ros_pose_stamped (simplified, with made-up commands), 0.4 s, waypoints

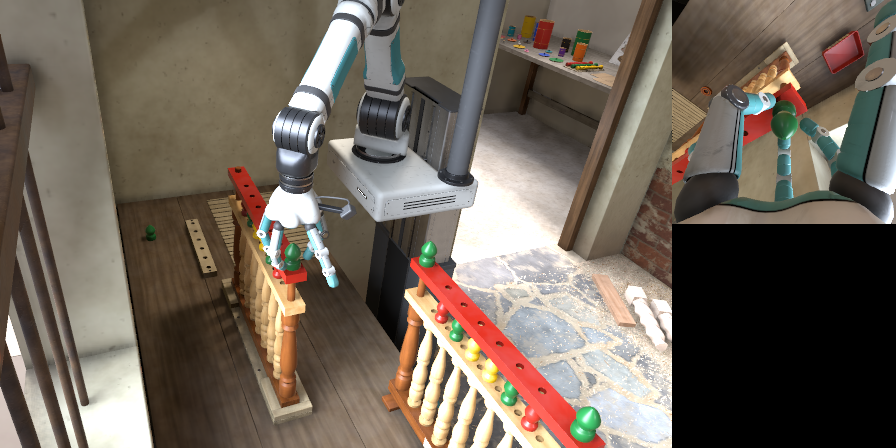R 428 376 410, 1 -1 -100, 100 1 1, 44, tips 0 -30 146, 112 -37 130, 17 24 146, -18 24 147, -112 -37 130. Base. Camera 712 1169 1004, -36 -77 -52, -92 38 7
pose: {position: {x: 0.4278, y: 0.3761, z: 0.4103}, orientation: {x: 0.703, y: 0.711, z: 0.001, w: 0.006}}
gripper: {position: 0.0435}
thumb: {thumb_x: 0.0000, thumb_y: -0.0301, thumb_z: 0.1464}
index: {index_x: 0.1121, index_y: -0.0365, index_z: 0.1297}
middle: {middle_x: 0.0172, middle_y: 0.0239, middle_z: 0.1460}
ring: {ring_x: -0.0175, ring_y: 0.0241, ring_z: 0.1465}
little: {little_x: -0.1121, little_y: -0.0367, little_z: 0.1298}
base: {forward: 0.0000, left: 0.0000, turn_left: 0.000}

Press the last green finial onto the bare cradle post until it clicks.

pose: {position: {x: 0.4291, y: 0.3710, z: 0.4493}, orientation: {x: 0.704, y: 0.710, z: 0.001, w: 0.006}}
gripper: {position: 0.0440}
thumb: {thumb_x: 0.0000, thumb_y: -0.0304, thumb_z: 0.1464}
index: {index_x: 0.1125, index_y: -0.0366, index_z: 0.1293}
middle: {middle_x: 0.0171, middle_y: 0.0237, middle_z: 0.1460}
ring: {ring_x: -0.0173, ring_y: 0.0239, ring_z: 0.1459}
little: {little_x: -0.1131, little_y: -0.0369, little_z: 0.1289}
base: {forward: 0.0000, left: 0.0002, turn_left: 0.000}
